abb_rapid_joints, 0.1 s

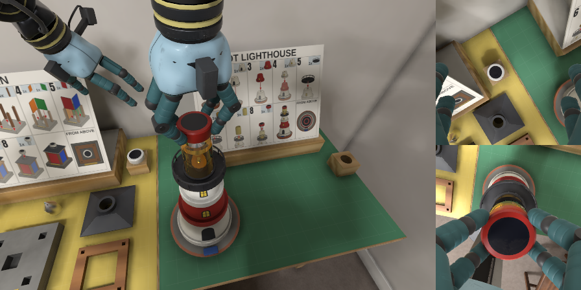R joints 137 16 -94 97 129 -89 148, 356 27 1134, 13 6 -99, 39 -92 0, 34, tips 19 -25 130, 19 25 131, -19 25 131, -19 -25 130. L joints 93 55 -64 103 -93 95 -65, 532 227 1083, 40 -15 -91, -36 -93 0, 112, tips 18 64 131, 19 -64 131, -19 -64 131, -19 64 131. Torso joints 632. Base. Camera 133 -1 1330, 67 -2 -74, -3 -100 0
T_ROB_R: MoveAbsJ [136.8,15.5,-94.4,97.3,128.6,-88.5,148.4], vmax, fine, tool0;
T_ROB_R: g_MoveTo 34.0;
T_ROB_R: Set_thumb [18.7,-24.8,130.1];
T_ROB_R: Set_index [18.6,25.4,130.6];
T_ROB_R: Set_middle [-18.6,25.5,130.8];
T_ROB_R: Set_ring [-18.6,-25.4,130.4];
T_ROB_L: MoveAbsJ [93.0,55.3,-64.1,102.6,-93.3,94.5,-64.6], vmax, fine, tool0;
T_ROB_L: g_MoveTo 111.7;
T_ROB_L: Set_thumb [18.4,64.1,130.9];
T_ROB_L: Set_index [18.6,-64.1,131.0];
T_ROB_L: Set_middle [-18.6,-64.0,130.9];
T_ROB_L: Set_ring [-18.6,64.0,131.2];
Set_torso [631.7];
Set_base [0.0,0.0,0.0];

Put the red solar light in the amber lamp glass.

T_ROB_R: MoveAbsJ [135.9,16.0,-95.3,99.7,127.6,-86.4,149.4], vmax, fine, tool0;
T_ROB_R: g_MoveTo 18.5;
T_ROB_R: Set_thumb [17.7,-6.3,124.6];
T_ROB_R: Set_index [20.6,-5.6,117.1];
T_ROB_R: Set_middle [-16.6,-5.5,117.3];
T_ROB_R: Set_ring [-16.6,4.7,117.9];
T_ROB_L: Set_thumb [18.3,64.0,131.0];
T_ROB_L: Set_index [18.6,-64.9,131.0];
T_ROB_L: Set_middle [-18.6,-64.7,131.3];
Set_base [-0.1,-0.2,0.0];
